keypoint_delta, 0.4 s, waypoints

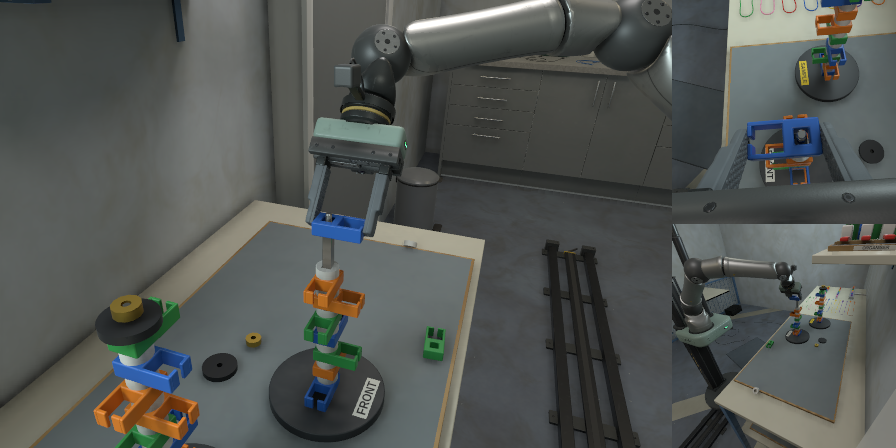R 11 266 518, -22 76 -61, -94 -1 33, 61. Base. Camera 566, 1 46 89, 100 -2 0

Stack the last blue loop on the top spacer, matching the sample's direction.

R500508498490502506510503501 B500499500
